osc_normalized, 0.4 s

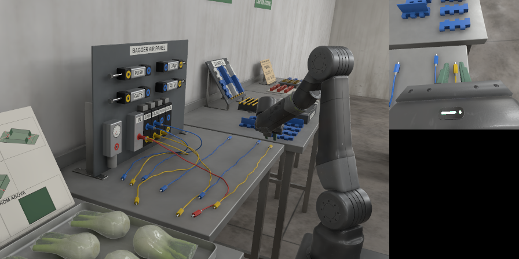R 399 -432 55, 3 -71 -71, -100 -4 0, 24. Base. Camera 52 1123 538, 40 -87 -29, -90 -43 6

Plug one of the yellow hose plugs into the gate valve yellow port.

[-0.005, -0.020, -0.053, 0.005, -0.001, -0.046, 0.56, 0.000, 0.000, 0.000]
